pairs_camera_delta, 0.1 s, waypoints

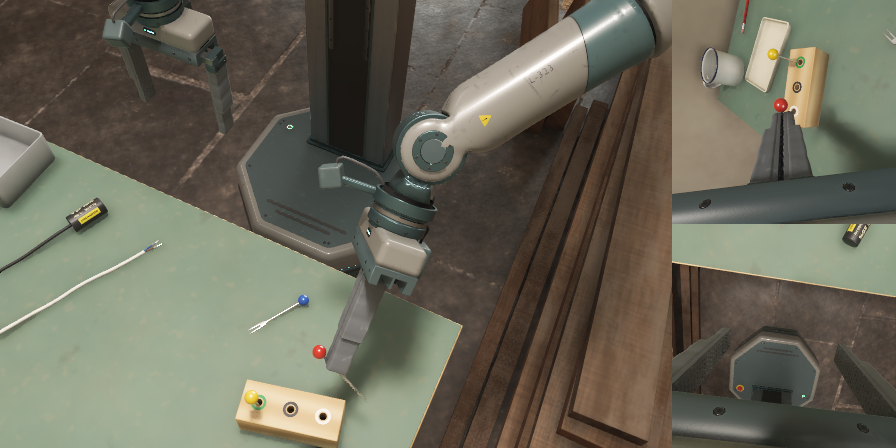R -221 -172 886, 0 56 83, -89 -38 25, 128. L 3 153 685, -36 90 24, -11 -29 95, 2. Camera 772, 0 -56 -83

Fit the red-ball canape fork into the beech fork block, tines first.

R: position x=+0 y=+0 z=+0 rotation rx=-0.1 ry=+0.0 rz=+0.0 | L: position x=-3 y=+8 z=-13 rotation rx=+3.2 ry=-16.6 rz=-1.0 grip=-2
